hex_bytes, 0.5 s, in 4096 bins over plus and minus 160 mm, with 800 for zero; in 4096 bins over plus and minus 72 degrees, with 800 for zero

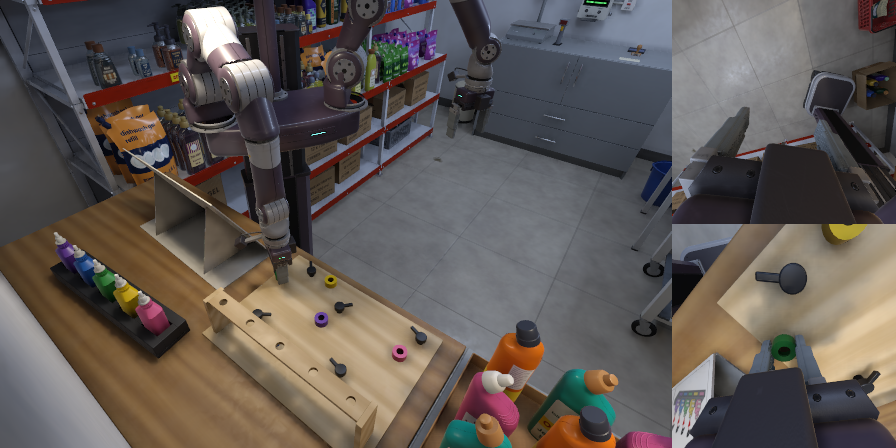R -146 740 684, 0 100 0, 38 1 -93, 33. L 385 467 1006, 0 100 0, -93 0 -36, 94. Base. Camera 762, 0 64 77, 100 -1 0

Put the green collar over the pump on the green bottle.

7EC808721800800800FFF8047FD802800800800000800800800
